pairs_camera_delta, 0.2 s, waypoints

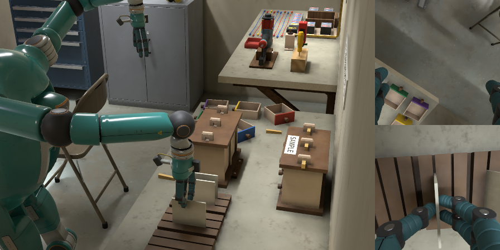R -8 206 1366, 4 88 47, 29 -46 84, 1, tips 0 -10 146, 12 9 147, -12 9 147. L -194 -309 2009, 3 90 44, -31 -41 86, 126, tips 0 75 145, 12 -74 147, -12 -74 147. Base. Camera 885, -2 -90 -44

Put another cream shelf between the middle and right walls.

R: position x=+0 y=+1 z=+0 grip=-1 thumb thumb_x=+0 thumb_y=+23 thumb_z=-14 index index_x=+0 index_y=-15 index_z=-9 middle middle_x=+0 middle_y=-18 middle_z=-10 | L: position x=+0 y=+0 z=+0 | base forward=+0 left=+0 turn_left=+0.0
